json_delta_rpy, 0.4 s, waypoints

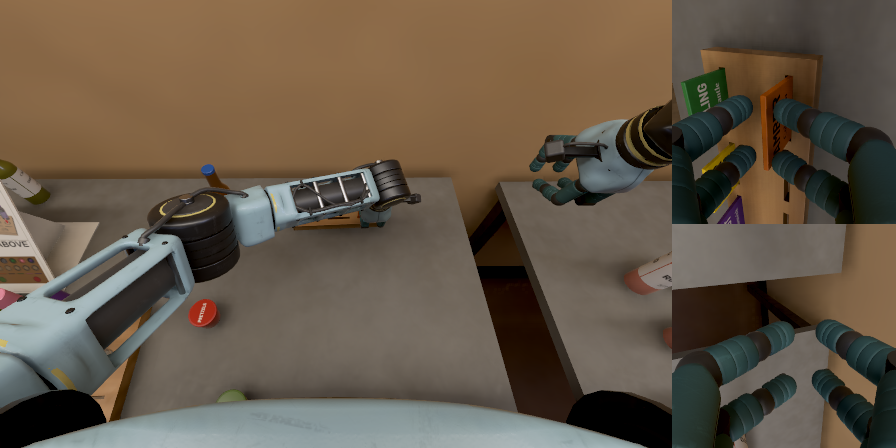R 419 -331 1124, 39 0 -92, 92 -1 39, 12, tips 19 -1 128, 19 27 131, -19 27 131, -19 0 125. L 536 -83 876, 38 2 -92, -92 -5 -38, 12, tips 18 2 128, 19 -27 131, -19 -27 131, -19 0 125. Base. Head 0 57. Camera 123 -2 1469, 54 0 -84, 0 -100 0

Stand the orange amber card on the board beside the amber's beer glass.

{"right": {"position": {"x": -0.1, "y": -0.1, "z": 0.0}, "index": {"index_x": 0.0, "index_y": 0.1, "index_z": -0.1}, "middle": {"middle_x": 0.0, "middle_y": 0.1, "middle_z": -0.1}, "ring": {"ring_x": 0.0, "ring_y": -0.6, "ring_z": -0.4}}, "left": {"position": {"x": 3.7, "y": -0.1, "z": -7.7}, "rotation": {"roll": -0.1, "pitch": -0.2, "yaw": 0.0}, "grip": 0.10, "index": {"index_x": 0.0, "index_y": 4.5, "index_z": 0.0}, "middle": {"middle_x": 0.0, "middle_y": 4.0, "middle_z": 0.0}, "ring": {"ring_x": 0.0, "ring_y": 0.8, "ring_z": 0.5}}, "base": {"forward": 0.0, "left": -0.1, "turn_left": 0.0}, "head": {"pan": 0.1, "tilt": 0.0}}
